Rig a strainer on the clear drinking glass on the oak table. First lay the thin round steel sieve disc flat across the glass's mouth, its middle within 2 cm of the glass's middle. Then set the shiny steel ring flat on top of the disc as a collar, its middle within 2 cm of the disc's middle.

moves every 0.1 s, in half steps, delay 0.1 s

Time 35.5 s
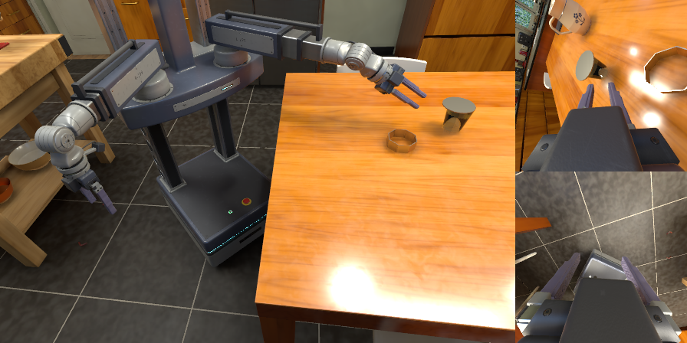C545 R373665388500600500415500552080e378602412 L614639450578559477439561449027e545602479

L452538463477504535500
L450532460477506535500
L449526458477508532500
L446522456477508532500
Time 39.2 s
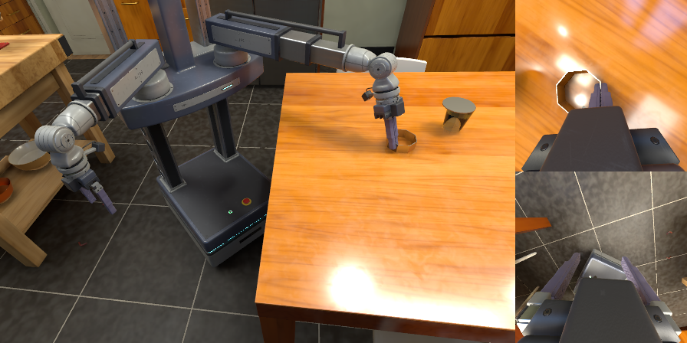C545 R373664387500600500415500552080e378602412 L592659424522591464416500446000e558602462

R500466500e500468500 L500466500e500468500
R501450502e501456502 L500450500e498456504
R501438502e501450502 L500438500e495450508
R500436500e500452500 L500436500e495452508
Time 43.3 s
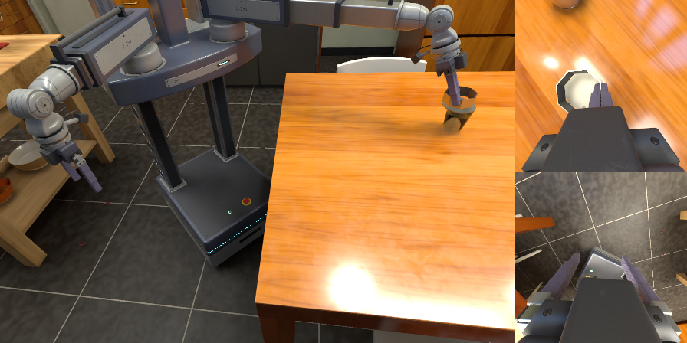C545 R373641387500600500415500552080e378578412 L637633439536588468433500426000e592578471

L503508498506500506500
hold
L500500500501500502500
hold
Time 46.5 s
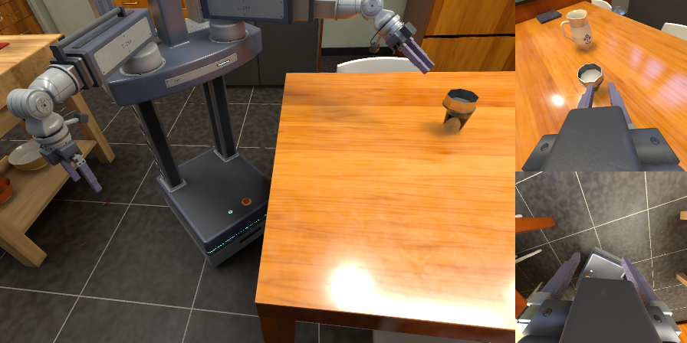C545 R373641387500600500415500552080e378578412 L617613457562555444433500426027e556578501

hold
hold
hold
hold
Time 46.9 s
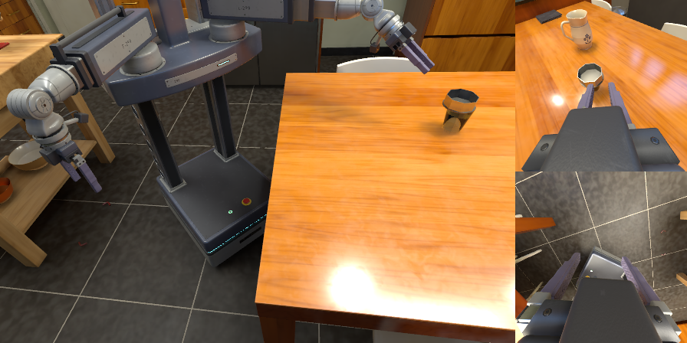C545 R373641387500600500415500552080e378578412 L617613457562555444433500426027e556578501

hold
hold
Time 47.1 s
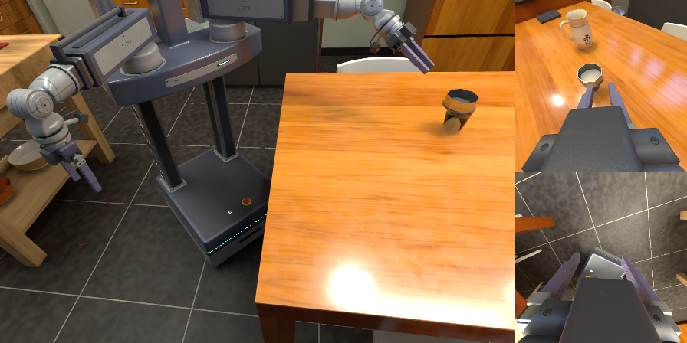C545 R373641387500600500415500552080e378578412 L617613457562555444433500426027e556578501

hold
hold
hold
hold
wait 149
done
